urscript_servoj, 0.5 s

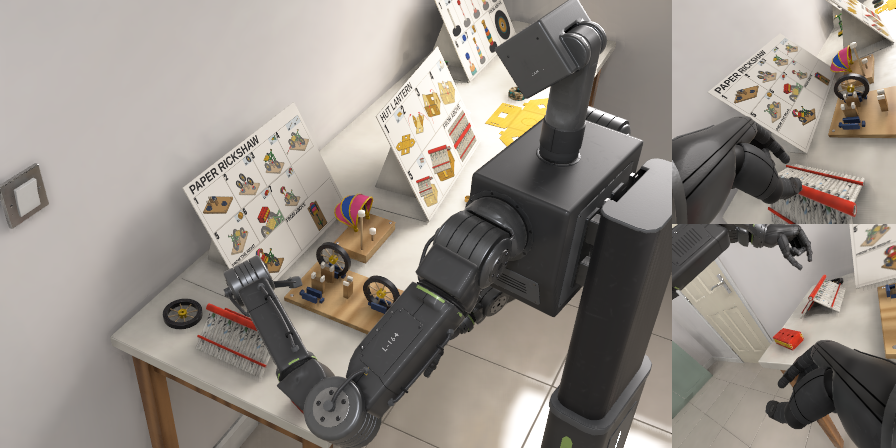R joints 2 22 -77 118 -1 -33 89, 169 170 853, -38 82 -43, 92 36 -15, 10, tips 13 24 104, 13 55 105, 5 37 62, -8 34 55, -18 33 50. L joints 4 55 -6 112 73 -58 -13, 476 279 934, 8 -19 -98, -82 54 -17, 11, tips 12 -23 105, 12 -56 105, 6 -37 62, -8 -34 55, -18 -33 50. Torso joints 760. Base. Camera -385 1063 1984, 52 -61 -60, -76 -64 0
servoj([0.0299, 0.3905, -1.3392, 2.0667, -0.0138, -0.5705, 1.5582]) # right
rq_move(224) # right
set_thumb([0.013, 0.024, 0.104]) # right
set_index([0.013, 0.055, 0.105]) # right
set_middle([0.005, 0.037, 0.062]) # right
set_ring([-0.008, 0.034, 0.055]) # right
set_little([-0.018, 0.033, 0.050]) # right
servoj([0.0781, 0.9524, -0.1043, 1.9612, 1.2671, -1.0075, -0.2208]) # left
rq_move(221) # left
set_thumb([0.012, -0.023, 0.105]) # left
set_index([0.012, -0.056, 0.105]) # left
set_middle([0.006, -0.037, 0.062]) # left
set_ring([-0.008, -0.034, 0.055]) # left
set_little([-0.018, -0.033, 0.050]) # left
set_torso([0.760])
set_base([0.000, 0.000, 0.0000])

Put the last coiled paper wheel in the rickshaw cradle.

servoj([0.0290, 0.3910, -1.3394, 2.0673, -0.0146, -0.5701, 1.5580]) # right
set_thumb([0.014, 0.024, 0.104]) # right
set_index([0.012, 0.055, 0.105]) # right
set_middle([0.005, 0.037, 0.061]) # right
set_little([-0.017, 0.033, 0.049]) # right
servoj([0.5279, 0.7571, -0.4168, 1.4679, 1.1128, -1.0212, -0.6577]) # left
rq_move(220) # left
set_little([-0.017, -0.033, 0.049]) # left
set_base([0.000, 0.000, 0.0003])
